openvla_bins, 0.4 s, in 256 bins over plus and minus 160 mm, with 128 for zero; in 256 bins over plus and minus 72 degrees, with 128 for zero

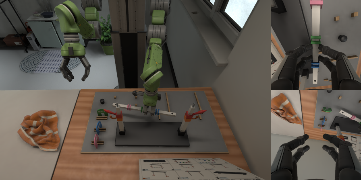R -259 -58 655, 0 93 36, 99 -6 16, 38, tips 18 -27 147, 18 27 147, -18 27 146, -18 -27 146. L 80 109 797, 5 67 74, 24 -73 64, 10, tips 19 12 145, 18 -14 146, -18 -14 145, -18 12 145. Base. Camera 786, -2 -66 -75

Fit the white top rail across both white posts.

128 128 128 128 128 128 77 128 128 128 128 128 128 128 128 128 128 128 128 125 121 110 129 146 150 0 128 128 128 128 128 128 128 128 128 128 128 128 128 128 128
